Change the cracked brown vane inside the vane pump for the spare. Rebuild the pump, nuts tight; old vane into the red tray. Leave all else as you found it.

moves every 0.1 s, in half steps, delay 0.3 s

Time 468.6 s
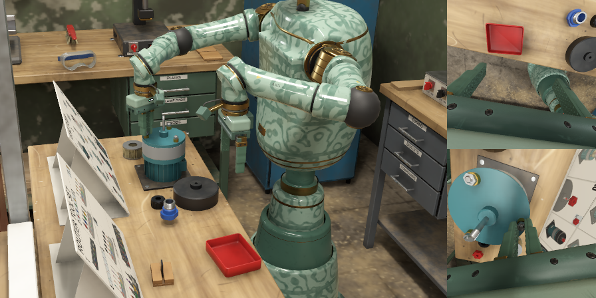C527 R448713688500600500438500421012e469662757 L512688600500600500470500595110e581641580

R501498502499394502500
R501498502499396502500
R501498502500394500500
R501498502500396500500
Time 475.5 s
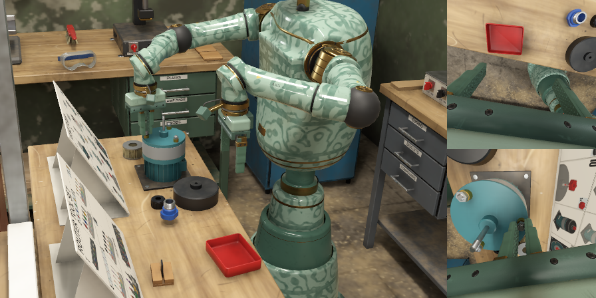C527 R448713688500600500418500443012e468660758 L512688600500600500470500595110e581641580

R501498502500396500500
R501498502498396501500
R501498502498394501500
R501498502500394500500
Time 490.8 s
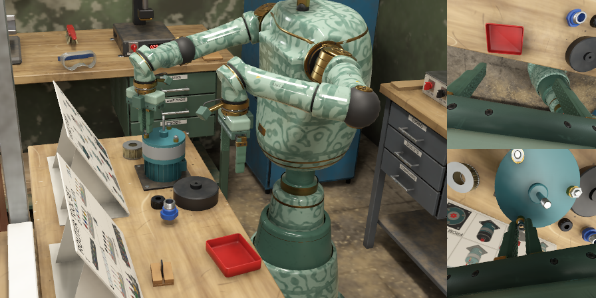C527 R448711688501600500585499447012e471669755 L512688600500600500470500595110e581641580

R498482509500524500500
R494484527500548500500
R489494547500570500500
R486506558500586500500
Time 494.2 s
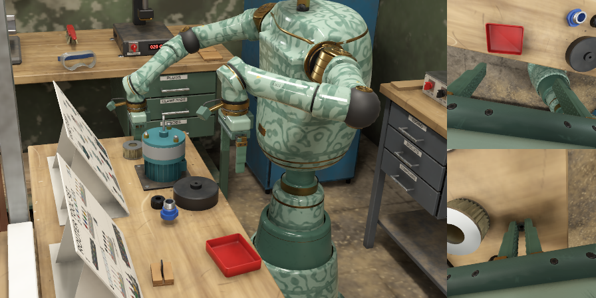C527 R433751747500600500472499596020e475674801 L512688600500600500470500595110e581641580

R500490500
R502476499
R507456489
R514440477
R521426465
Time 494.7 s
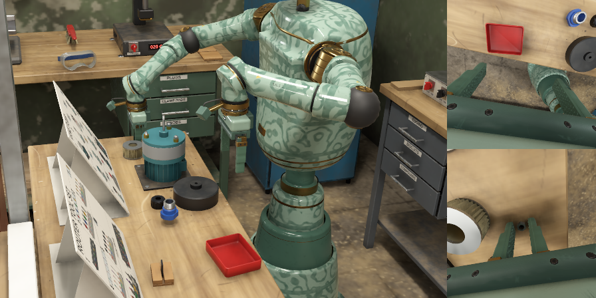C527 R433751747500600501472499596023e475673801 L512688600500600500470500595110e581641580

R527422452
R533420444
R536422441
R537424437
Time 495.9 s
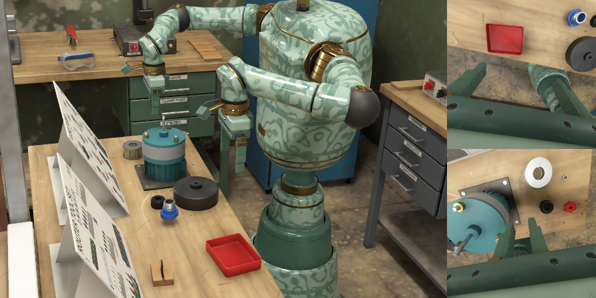C527 R453706714500600500472500596023e466649785 L512688600500600500470500595110e581641580

R546476423
R540500433e507504433
R534524446e507522446
R522550462
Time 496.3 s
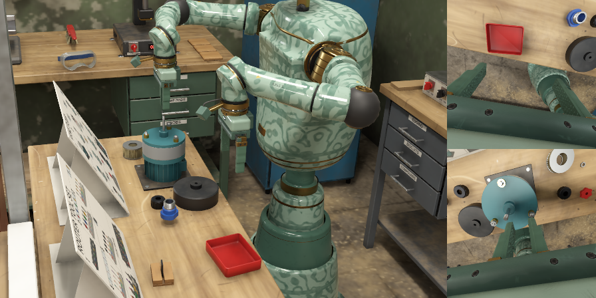C527 R463694697500600500472500596023e466640769 L512688600500600500470500595110e581641580

R514566477
R507556489
R503536497
R502518501
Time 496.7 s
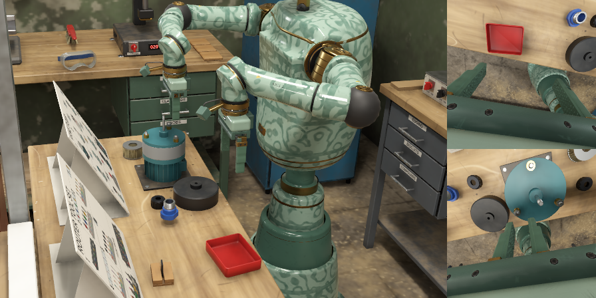C527 R470699684500600500472500596023e468643756 L512688600500600500470500595110e581641580

R502506501
hold
hold
hold
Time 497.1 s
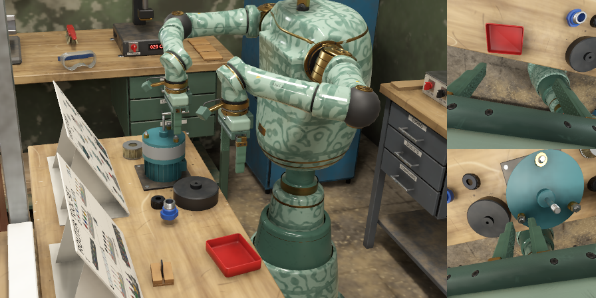C527 R471708683500600500472500596023e468649755 L512688600500600500470500595110e581641580

R499504502
R499510502
R498516501
R500520500
R502518501
R501510502
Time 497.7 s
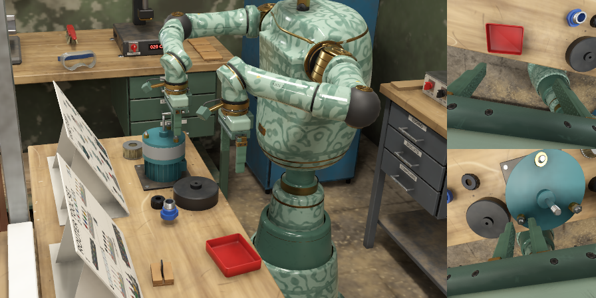C527 R471710683500600500472500596023e468649755 L512688600500600500470500595110e581641580

R500504500
hold
hold
hold
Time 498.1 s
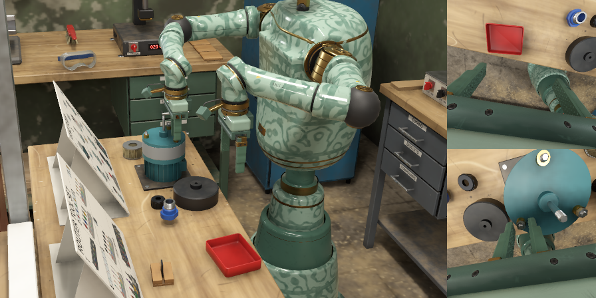C527 R471713683500600500471500596023e468652755 L512688600500600500470500595110e581641580

R501498502500500500477
hold
hold
hold
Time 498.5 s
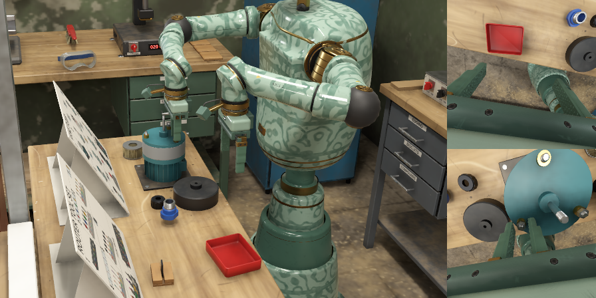C527 R471714683500600500472500596022e468652755 L512688600500600500470500595110e581641580

R501498502500476500500
R501498502500434500500
R500498500500404500500
R500498500498398501500e503534503
R500498500498398501500
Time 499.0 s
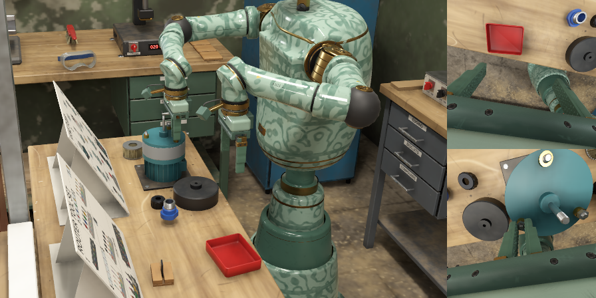C527 R471714683500600500465500594012e468653755 L512688600500600500470500595110e581641580

R500498500500396500500
R500498500500396500500
R500498500498396501500e506530500
R500498500498398501500
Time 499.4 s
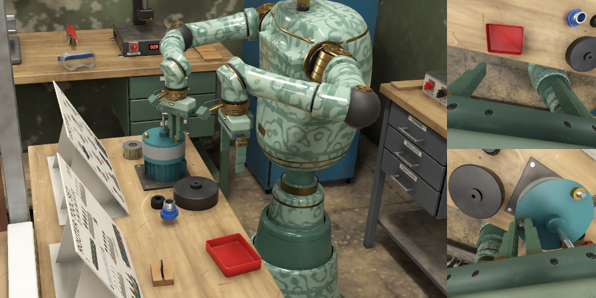C527 R471714683501600500410501543012e469659755 L512688600500600500470500595110e581641580

R500498500498396501500e510532497
R500498500499396502500
R500498500499396502500
R500498500500396500500e509526495
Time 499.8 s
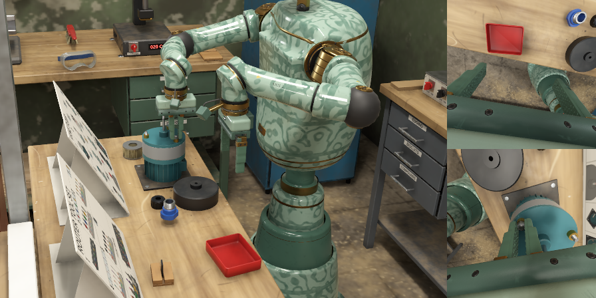C527 R471714683501600500406501466012e470665755 L512688600500600500470500595110e581641580

R500498500500398500500
R500498500498396501500e513530494
R500498500498396501500
R500498500498396501500
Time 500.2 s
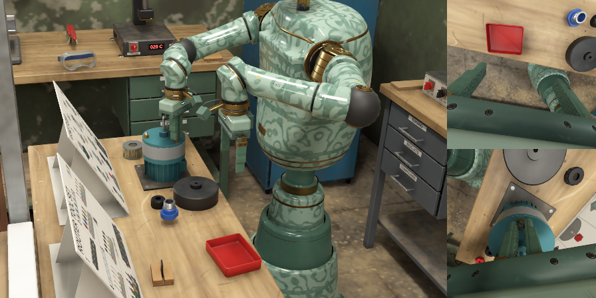C527 R471714683501600500459500409012e472671754 L512688600500600500470500595110e581641580

R500498500498396501500
R500498500498396501500e507514496
R500498500498396501500e500502500
R500498500498396501500e500500500
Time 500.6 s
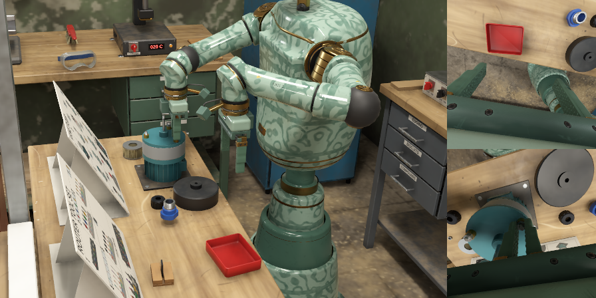C527 R471714683501600500536500407012e475677753 L512688600500600500470500595110e581641580

R500498500498398501500e502504499
R500498500499398502500e500500500
R500498500499398502500
R500498500500420500500
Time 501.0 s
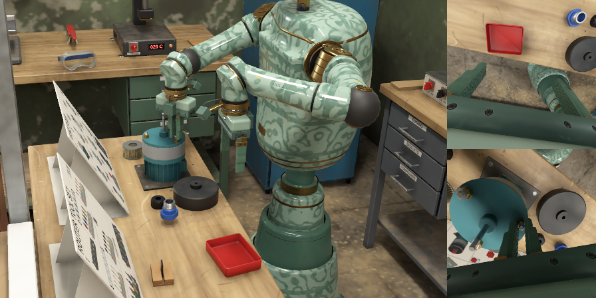C527 R471714683501600500592499462012e476678752 L512688600500600500470500595110e581641580

R500498500500460500500
hold
hold
R500498500500502500511
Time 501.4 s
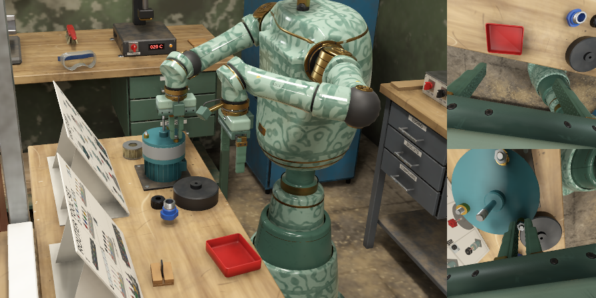C527 R471714683500600500595500532012e477680752 L512688600500600500470500595110e581641580

hold
hold
hold
R502500499500506500500
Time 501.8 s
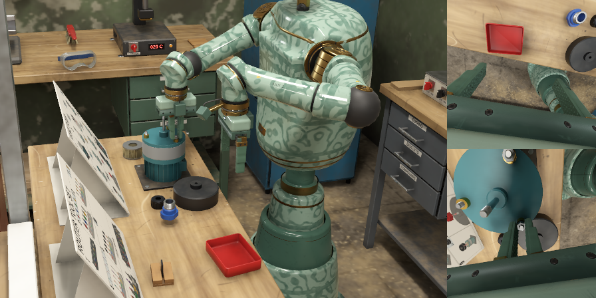C527 R471713683500600500593500536023e477680752 L512688600500600500470500595110e581641580

R500500500500544500500
R500500500500584500500
R501500502500602500500
R501500502500606500500
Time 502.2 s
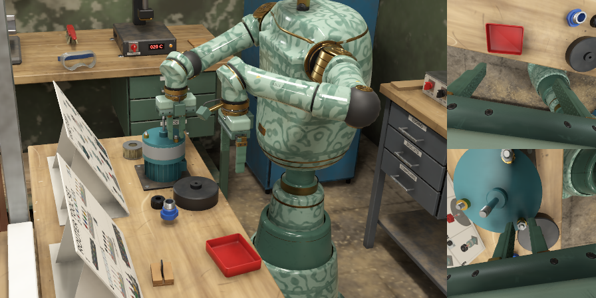C527 R471714683500600500595500530023e477680751 L512688600500600500470500595110e581641580

R502498501500604500500e488476508
R501498502499604498500
R500498500499606498500
R500498500500606500500
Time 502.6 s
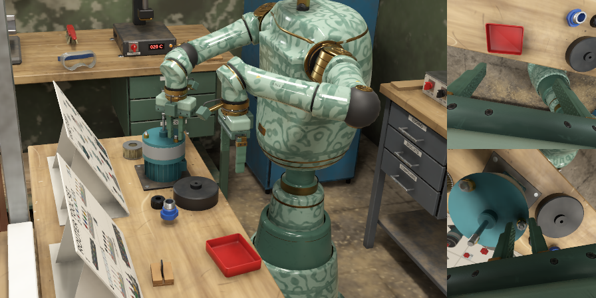C527 R471714683500600500589500455023e473674753 L512688600500600500470500595110e581641580

R501500502500604500500e493476504
R502500501500604500500
R502498501500606500500
R500498500500604500500
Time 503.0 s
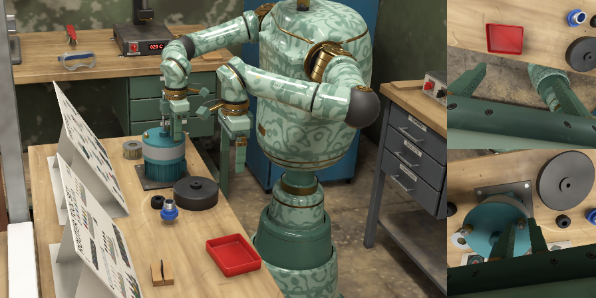C527 R471713683500600500529500404023e471667754 L512688600500600500470500595110e581641580

R500500500500604500500
R501500502500604500500
R501498502499604498500e496478501
R501498502499604498500
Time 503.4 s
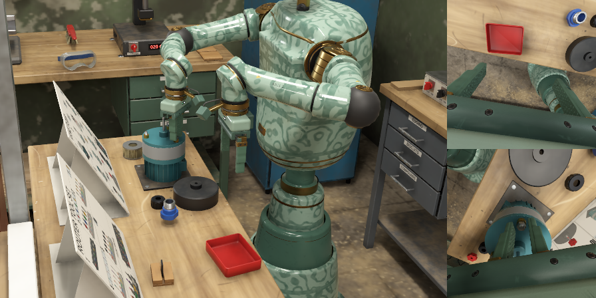C527 R471713683500600500451500413023e469661755 L512688600500600500470500595110e581641580

R501500502502604499500
R500498500502606499500
R502498499500604500500
R502500501500606500500
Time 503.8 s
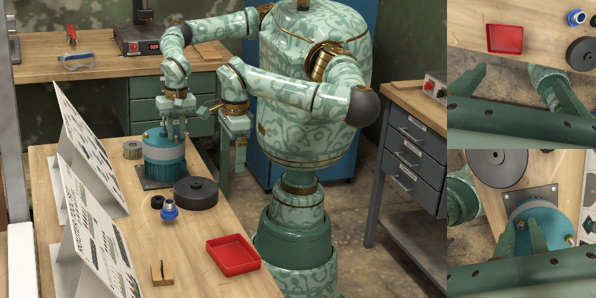C527 R471714683500600500403500475023e468656755 L512688600500600500470500595110e581641580

R501500502500604500500
R500498500500604500500
R500498500500602500500
R501498502500604500500
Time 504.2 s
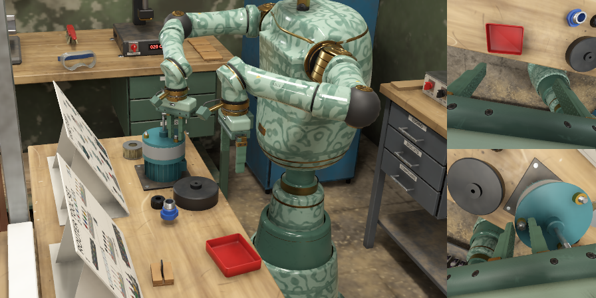C527 R471714683500600500415500553023e468648754 L512688600500600500470500595110e581641580

R501500502500606500500e503476495
R502500501500598500500
R501498502500558500500
R500498500500518500500
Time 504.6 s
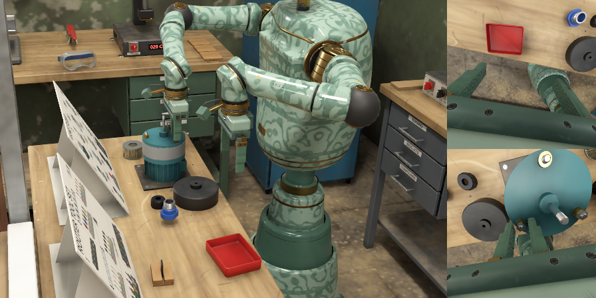C527 R471713683500600500479500598023e469641753 L512688600500600500470500595110e581641580

hold
hold
R501498502500500500477
hold
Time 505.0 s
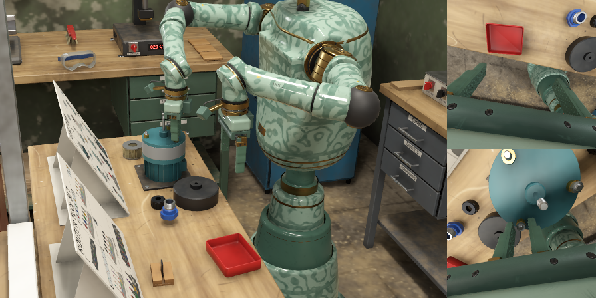C527 R471714683500600500516500599023e469638752 L512688600500600500470500595110e581641580

hold
hold
R501500502500492500500
R501500502500454500500
R501500502500416500500
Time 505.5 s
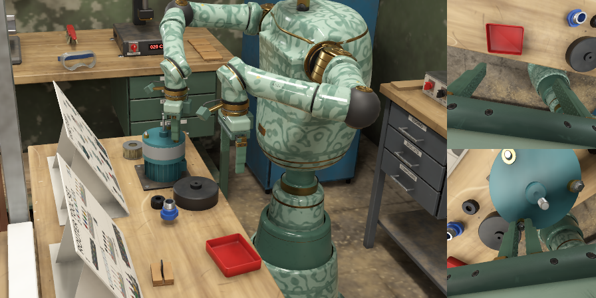C527 R471713683500600500516500599012e469638752 L512688600500600500470500595110e581641580

R501498502500398500500
R501498504500394500500
R501498504500394500500
R501498504500394500500
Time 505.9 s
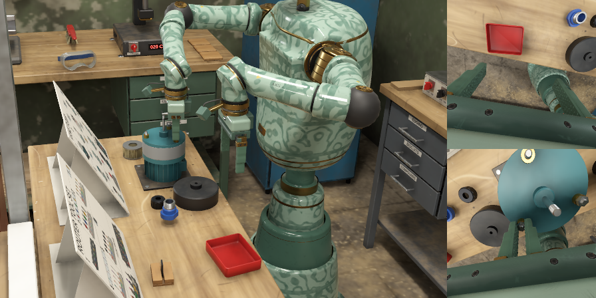C527 R471713683500600500483500598012e469641753 L512688600500600500470500595110e581641580

R501498504500396500500
R501498504500394500500
R501498504500394500500
R501498504500394500500
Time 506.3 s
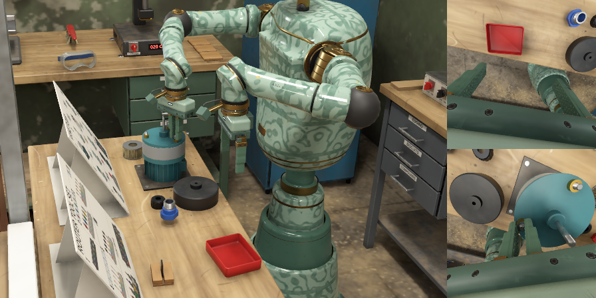C527 R471714683500600500417500556012e468648754 L512688600500600500470500595110e581641580

R501498504500396500500
R501498504500394500500
R501498504500394500500e504536501
R501498504500394500500
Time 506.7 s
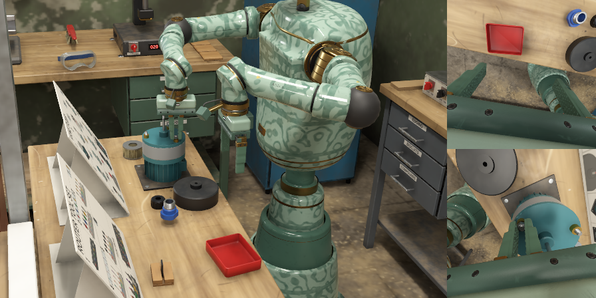C527 R471714683500600500402500478012e468654755 L512688600500600500470500595110e581641580

R501498502500394500500
R501498502500394500500
R501498502498396501500
R501498502498396501500
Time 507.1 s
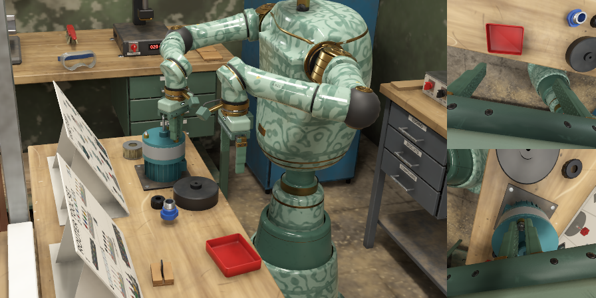C527 R471714683500600500448500415012e469661755 L512688600500600500470500595110e581641580

R501498502498394501500e510532497
R501498502500396500500
R501498502500396500500
R501498502498396501500
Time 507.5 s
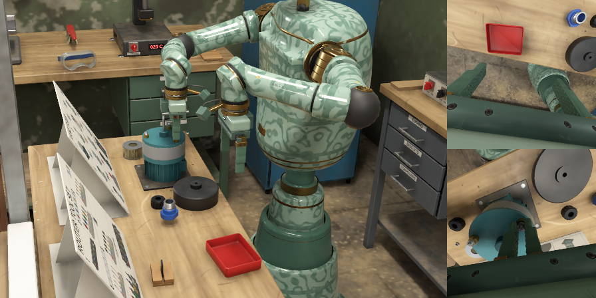C527 R471714683501600500526500403012e470667755 L512688600500600500470500595110e581641580

R501498502498396501500e513532494
R501498502498396501500
R501498502500394500500
R501498502500402500500
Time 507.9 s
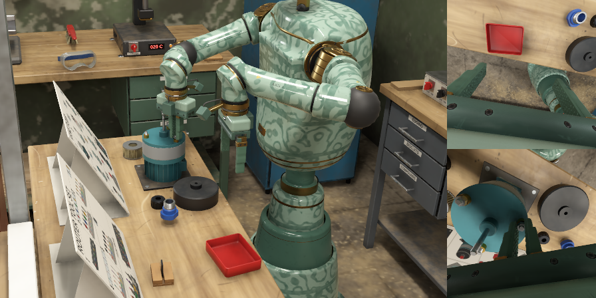C527 R471714683501600500588500452012e473673754 L512688600500600500470500595110e581641580

R501498502498440501500
hold
R501498502500498500500
hold
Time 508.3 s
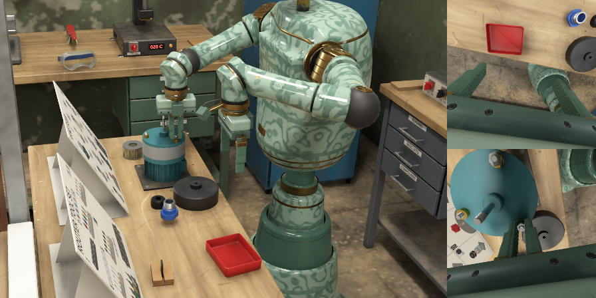C527 R471714683501600500596499528012e475679752 L512688600500600500470500595110e581641580

R501498502500500500511
hold
hold
hold
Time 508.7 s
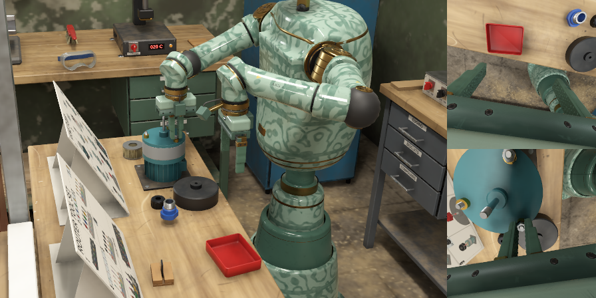C527 R471714683501600499593500536012e476680752 L512688600500600500470500595110e581641580

R502500499502508499500e503502497
R502500499502546499500e498492501
R502498501500584500500
R501498502500602500500
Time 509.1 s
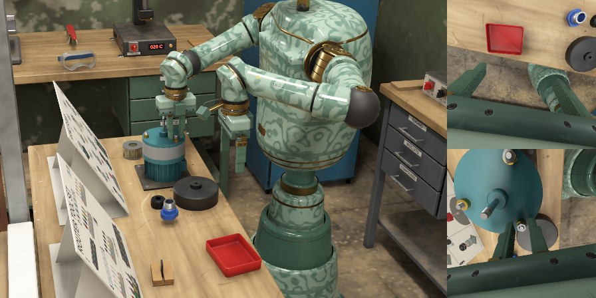C527 R471714683501600500593500536023e476680753 L512688600500600500470500595110e581641580

R500500500500606500500
R500500500500604500500e489476505
R500498500500604500500
R502498501500604500500
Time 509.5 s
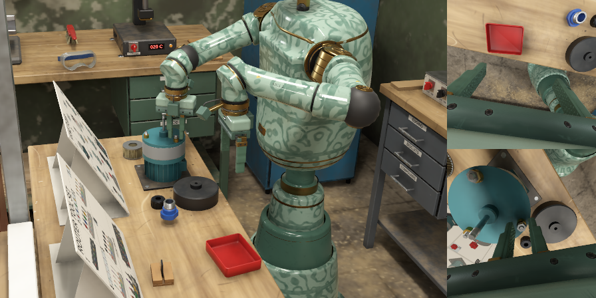C527 R471714683500600500596500473023e474675753 L512688600500600500470500595110e581641580

R501498502500606500500
R500498500499604498500e492476502
R500498500499604498500
R501500502500604500500
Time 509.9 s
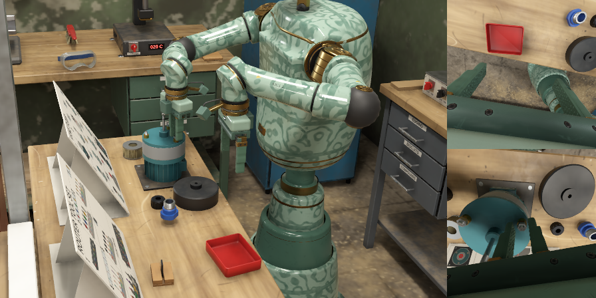C527 R471714683500600500548500412023e471669755 L512688600500600500470500595110e581641580

R501500502500604500500
R502498499500604500500
R502498499502606499500
R500498500500606500500e496476501
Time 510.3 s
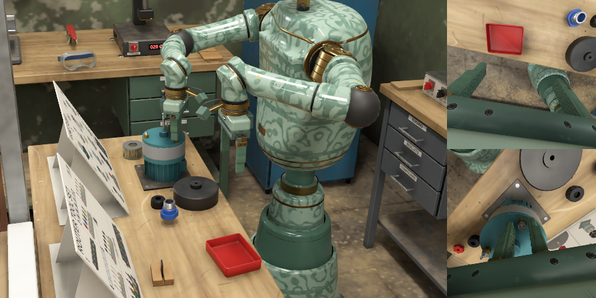C527 R471714683500600500470500405023e469663755 L512688600500600500470500595110e581641580

R500498500500604500500
R501498502499604498500
R501498502500604500500
R501500502500604500500
